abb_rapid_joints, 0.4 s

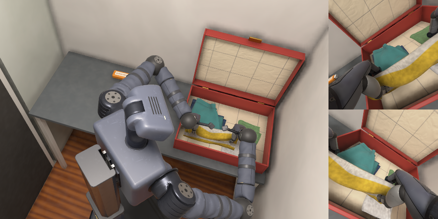R joints 51 28 -54 91 56 -70 12, 569 -62 122, -14 4 -99, 77 63 -8, 13, tips 15 31 125, 22 58 126, 4 58 126, -12 52 122, -27 53 109. L joints 79 27 -105 120 45 -97 139, 448 84 110, 1 -15 -99, -77 -63 8, 12, tips 15 -30 125, 21 -57 126, 4 -56 125, -12 -51 121, -28 -52 109. Torso joints 743. Base. Camera -203 -426 1484, 36 42 -83, 83 -56 7
T_ROB_R: MoveAbsJ [50.9,27.8,-54.4,91.1,56.0,-70.1,11.9], vmax, fine, tool0;
T_ROB_R: g_MoveTo 12.6;
T_ROB_R: Set_thumb [15.5,30.5,124.7];
T_ROB_R: Set_index [21.6,58.0,125.8];
T_ROB_R: Set_middle [3.7,58.3,125.5];
T_ROB_R: Set_ring [-12.2,52.1,122.0];
T_ROB_R: Set_little [-27.2,53.4,109.2];
T_ROB_L: MoveAbsJ [79.2,27.4,-105.0,119.7,44.8,-97.2,138.8], vmax, fine, tool0;
T_ROB_L: g_MoveTo 11.9;
T_ROB_L: Set_thumb [14.6,-29.6,124.7];
T_ROB_L: Set_index [21.3,-57.4,125.8];
T_ROB_L: Set_middle [3.8,-55.7,125.2];
T_ROB_L: Set_ring [-12.1,-50.5,121.4];
T_ROB_L: Set_little [-27.7,-51.6,109.2];
Set_torso [743.4];
Set_base [0.0,0.0,0.0];

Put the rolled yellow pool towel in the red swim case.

T_ROB_R: MoveAbsJ [49.6,30.9,-54.1,95.6,56.7,-72.1,13.4], vmax, fine, tool0;
T_ROB_R: g_MoveTo 0.1;
T_ROB_R: Set_thumb [15.2,34.2,123.8];
T_ROB_R: Set_index [21.3,56.2,125.4];
T_ROB_R: Set_middle [3.8,57.7,125.1];
T_ROB_R: Set_ring [-12.1,51.7,121.9];
T_ROB_R: Set_little [-27.1,53.4,109.2];
T_ROB_L: MoveAbsJ [78.1,25.3,-104.3,121.3,46.0,-99.2,141.7], vmax, fine, tool0;
T_ROB_L: g_MoveTo 0.0;
T_ROB_L: Set_thumb [15.0,-32.7,123.9];
T_ROB_L: Set_index [21.0,-56.1,125.7];
T_ROB_L: Set_middle [3.8,-54.8,124.9];
T_ROB_L: Set_ring [-12.1,-50.1,121.2];
T_ROB_L: Set_little [-27.6,-52.3,109.2];
Set_base [-0.2,0.0,0.0];
